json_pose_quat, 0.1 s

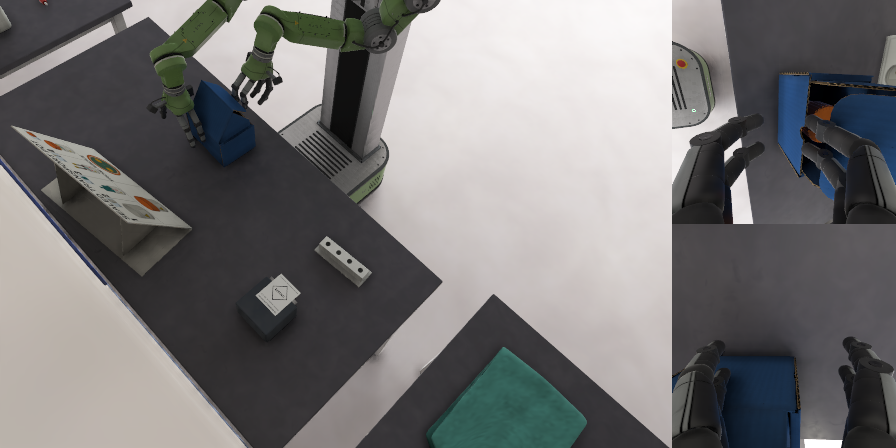R 626 -70 76, 7 6 -100, -2 -100 -6, 126, tips 18 -74 147, 18 74 147, -18 74 146, -18 -74 146. L 434 17 132, 38 0 -92, 92 -1 38, 45, tips 19 31 146, 18 -30 146, -18 -30 146, -18 29 146. Base. Camera 1060 875 1372, -38 -27 -89, -71 70 9
{"right": {"position": [0.626, -0.070, 0.076], "rotation": [0.029, -0.999, 0.010, -0.036], "gripper": 0.126, "thumb": [0.018, -0.074, 0.147], "index": [0.018, 0.074, 0.147], "middle": [-0.018, 0.074, 0.146], "ring": [-0.018, -0.074, 0.146]}, "left": {"position": [0.434, 0.017, 0.132], "rotation": [0.137, 0.698, 0.689, 0.138], "gripper": 0.045, "thumb": [0.019, 0.031, 0.146], "index": [0.018, -0.030, 0.146], "middle": [-0.018, -0.030, 0.146], "ring": [-0.018, 0.029, 0.146]}, "base": [0.000, 0.000, 0.000]}

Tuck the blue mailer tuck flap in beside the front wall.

{"right": {"position": [0.625, -0.070, 0.076], "rotation": [0.029, -0.999, 0.007, -0.036], "thumb": [0.018, -0.073, 0.147], "index": [0.018, 0.074, 0.146]}, "left": {"position": [0.459, 0.016, 0.129], "rotation": [0.146, 0.696, 0.688, 0.146], "thumb": [0.019, 0.031, 0.147], "index": [0.018, -0.031, 0.146], "ring": [-0.018, 0.035, 0.147]}}
